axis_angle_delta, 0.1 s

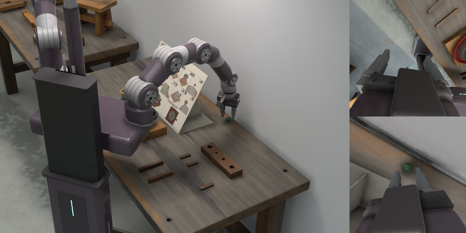R 535 -411 45, 18 0 -98, 0 -100 0, 41. L 301 357 244, 0 0 -100, 0 -100 0, 94. Base. Camera -1483 -906 1395, 78 29 -55, 36 -93 0

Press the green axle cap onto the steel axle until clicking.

right position: 0.8 0.1 -1.8; rotation: -0.29 -0.73 -0.61 0.1
left position: 0.0 0.0 0.0; rotation: -0.68 0.74 -0.01 0.1
base: 0.0 0.0 0.0
